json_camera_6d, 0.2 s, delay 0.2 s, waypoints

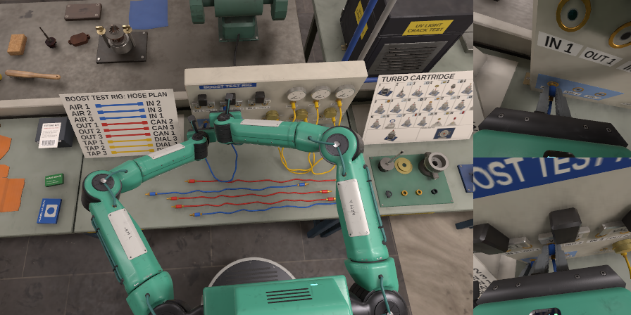R -44 -182 1217, -5 -45 89, 100 -6 2, 13. L -130 -129 1331, 5 -46 89, 99 -9 -10, 13. Base. Camera 1270, 0 -37 -93
{"right": {"position": [-0.044, -0.182, 1.217], "rotation": [-0.045, -0.893, -0.448, 0.998, -0.061, 0.021], "gripper": 0.013}, "left": {"position": [-0.130, -0.129, 1.331], "rotation": [-0.129, -0.885, -0.448, 0.990, -0.092, -0.103], "gripper": 0.013}, "base": [0.000, 0.000, 0.000]}

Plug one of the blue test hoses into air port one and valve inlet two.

{"right": {"position": [-0.044, -0.184, 1.217], "rotation": [-0.044, -0.894, -0.446, 0.998, -0.061, 0.024], "gripper": 0.000}, "left": {"position": [-0.130, -0.131, 1.331], "rotation": [-0.126, -0.884, -0.450, 0.991, -0.089, -0.102], "gripper": 0.000}, "base": [-0.001, 0.000, 0.001]}
